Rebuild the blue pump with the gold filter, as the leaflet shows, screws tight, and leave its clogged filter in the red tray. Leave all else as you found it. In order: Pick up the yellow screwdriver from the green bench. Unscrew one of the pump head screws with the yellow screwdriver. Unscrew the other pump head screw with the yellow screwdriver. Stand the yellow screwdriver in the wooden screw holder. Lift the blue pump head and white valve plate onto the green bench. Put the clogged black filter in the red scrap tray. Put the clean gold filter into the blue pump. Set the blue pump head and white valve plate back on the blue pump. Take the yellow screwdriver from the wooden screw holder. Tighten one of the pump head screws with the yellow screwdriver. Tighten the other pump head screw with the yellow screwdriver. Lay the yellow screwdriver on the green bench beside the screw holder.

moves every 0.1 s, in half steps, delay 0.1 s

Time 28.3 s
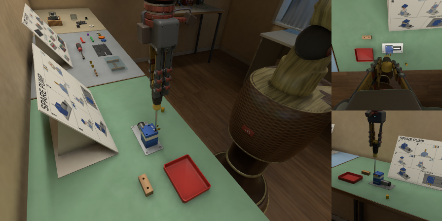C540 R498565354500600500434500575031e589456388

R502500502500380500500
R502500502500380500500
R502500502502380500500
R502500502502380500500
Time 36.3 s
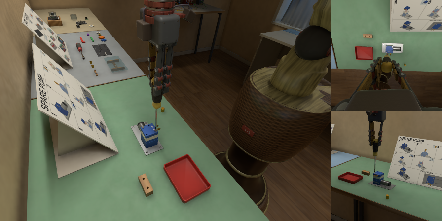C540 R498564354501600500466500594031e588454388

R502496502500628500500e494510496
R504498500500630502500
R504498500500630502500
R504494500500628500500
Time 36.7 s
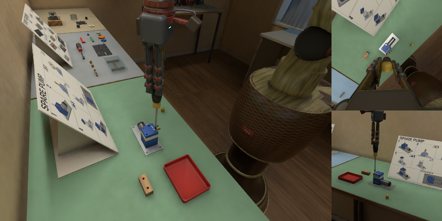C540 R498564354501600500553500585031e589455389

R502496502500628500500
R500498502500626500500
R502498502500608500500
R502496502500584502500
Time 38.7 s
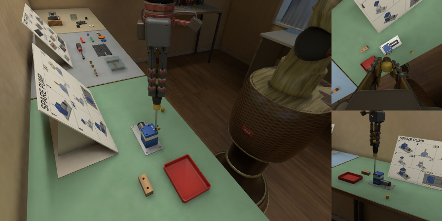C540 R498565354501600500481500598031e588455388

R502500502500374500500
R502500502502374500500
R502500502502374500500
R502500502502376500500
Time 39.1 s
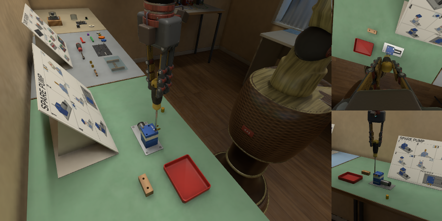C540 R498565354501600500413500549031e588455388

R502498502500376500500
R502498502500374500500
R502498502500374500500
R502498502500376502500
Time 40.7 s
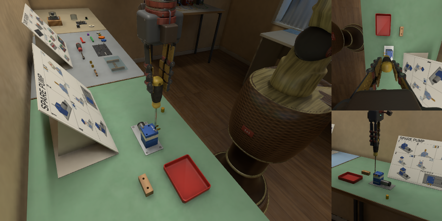C540 R498563354500600501406500466031e589454388

R500496500500630500500
R502496500500630500500
R502498502500630500500
R502498502500628500500
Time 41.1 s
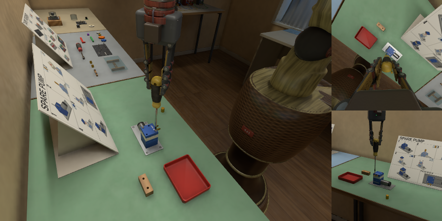C540 R498563354501600501415500552031e589454388

R502496502500628500500
R502496502500630500500
R502496502500630500500
R502496502500628500500
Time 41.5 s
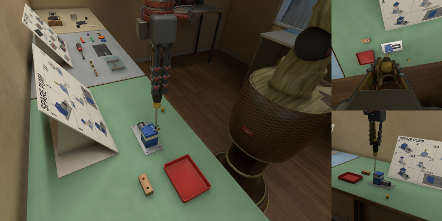C540 R498563354501600500488500599031e588454388

R502496502500628502500
R504496502500630502500
R504496500500630500500
R502496500500628500500
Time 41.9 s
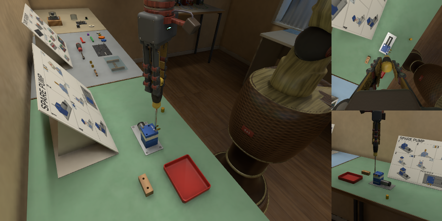C540 R498563354500600499570500571031e589454389

R500496502500626500500
R502498502500608500500
R502498502500584500500
R504504500500548502500
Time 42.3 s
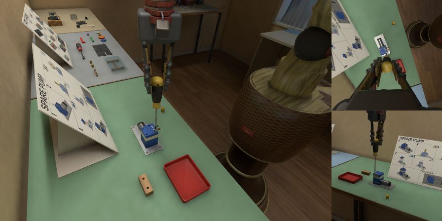C540 R498564354501600499600499499031e589454389

R502508500500520502500
R504506502
R500500502500500500500
hold
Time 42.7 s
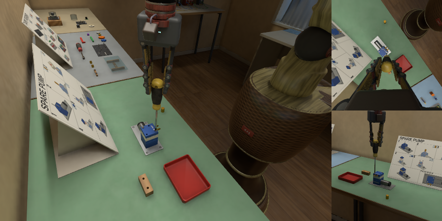C540 R498565354500600499599500484031e589454389

hold
hold
R502500502500452502500
R502500502500404502500
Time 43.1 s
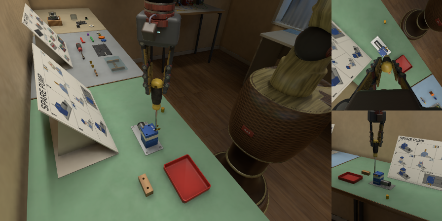C540 R498565354500600499599500486031e589454389

R502500502500378500500
R502500502500376500500
R502500502500374500500
R502500502500374500500
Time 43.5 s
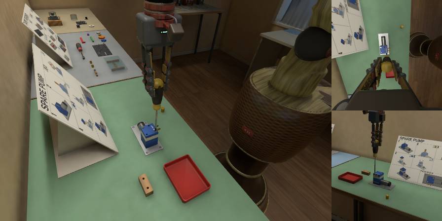C540 R498565354501600499578500563031e588455388

R502500502500374500500
R502500502500374500500
R502500502500374500500
R502500502500376500500
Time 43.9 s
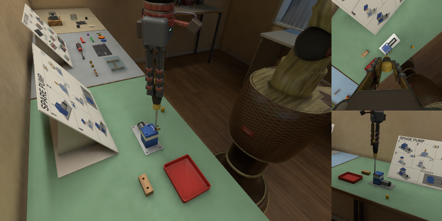C540 R498565354501600500502500600031e588455388

R502498502500376500500
R502498502502374500500
R502498500502374500500
R502498502502376500500
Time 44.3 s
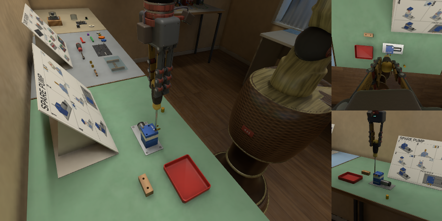C540 R498565354501600500425500566031e588455388

R502498502500376500500
R502498502500376500500
R502498502500376500500
R502498502502376500500
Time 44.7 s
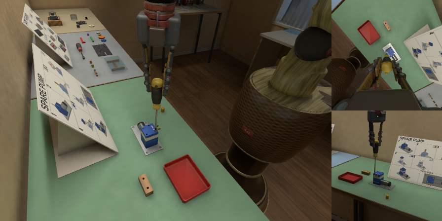C540 R498565354500600501401500486031e588455388

R502498502500376502500
R502498502500376502500
R502498502500376502500
R502498500502384500500
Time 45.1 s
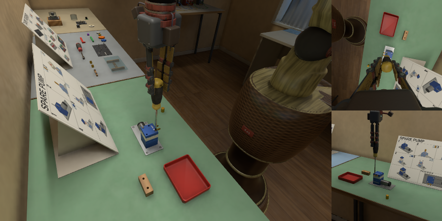C540 R498565354499600500446500416031e589454388

R500492500502422500500
R500486502500476502500
R502484504500544502500
R504488504500596502500
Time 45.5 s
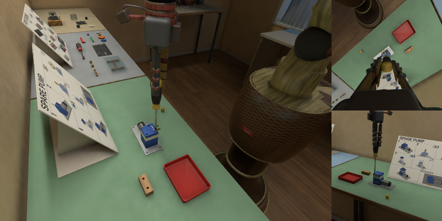C540 R498564354499600500483500401031e590454389

R504494502500622500500
R500496500500628500500
R500498500500630500500
R500498500500630500500
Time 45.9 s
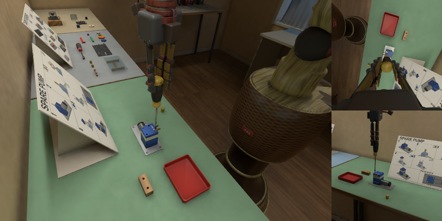C540 R498563354499600501416500446031e589454388

R502498502500628500500
R502496502500628500500
R502496502500628502500
R502496502500630502500
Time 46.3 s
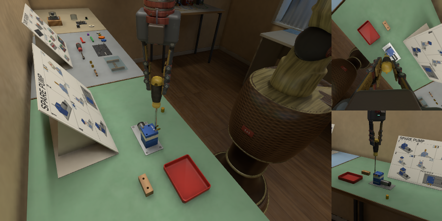C540 R498563354501600501405500532031e589454388

R504496502500630500500
R504496502500630500500
R502496502500628500500
R502496502500628500500
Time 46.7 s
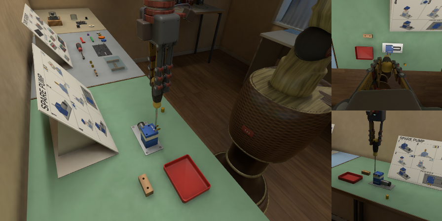C540 R498563354501600501466500594031e589454388

R502496502500628500500
R502496502500630502500
R502496502500630502500
R504496500500630502500
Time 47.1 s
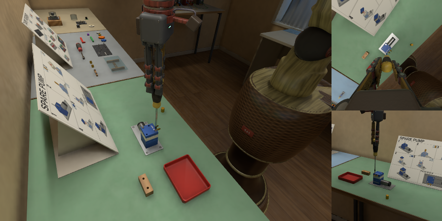C540 R498563354501600500552500585031e589454389

R504498500500628500500
R502498500500626500500
R502496502500608500500
R502496502500584502500
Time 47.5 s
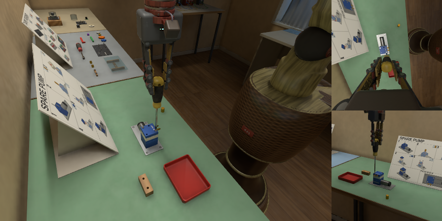C540 R498563354501600499599500514031e589454389

R502502502500548502500
R502510502500520500500
Re490514498
hold
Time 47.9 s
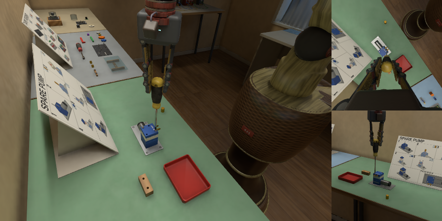C540 R498565354500600499599500484031e589454389

hold
hold
R502498502500452502500
R502500502500404500500
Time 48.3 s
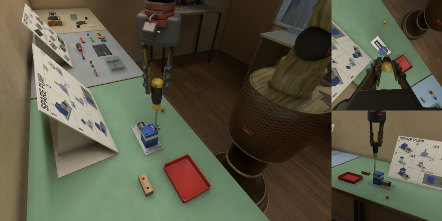C540 R498565354500600499599500486031e589455389

R502500502500378500500
R502498502500376500500
R502498502500376500500
R502498502500376500500
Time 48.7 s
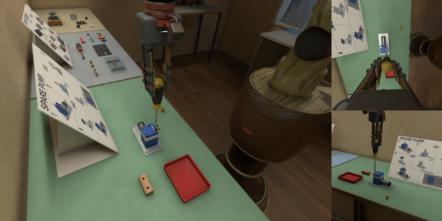C540 R498565354501600499577500564031e589455389

R502498502500376500500
R502498502500376500500
R502498502502376500500
R502498502502376500500
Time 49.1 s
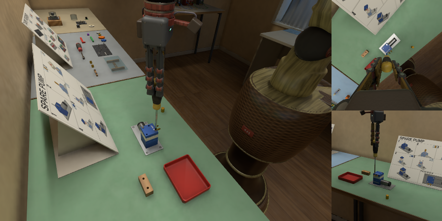C540 R498565354501600499502501600031e588455388

R500498502502376500500
R500498502502376500500
R500498502502376500500
R502498502502376500500
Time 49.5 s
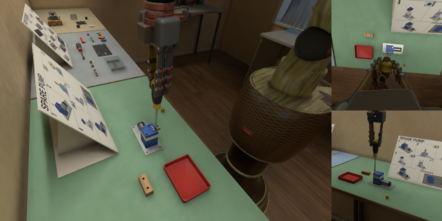C540 R498565354501600500425501567031e588455388

R502498502502376500500
R502498502502374500500
R502498502502374500500
R502498502502376502500
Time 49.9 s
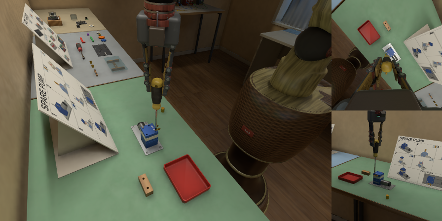C540 R498565354500600501401500486031e588455388

R502498502500376502500
R502498502500376500500
R500498502500376500500
R502498502502384502500
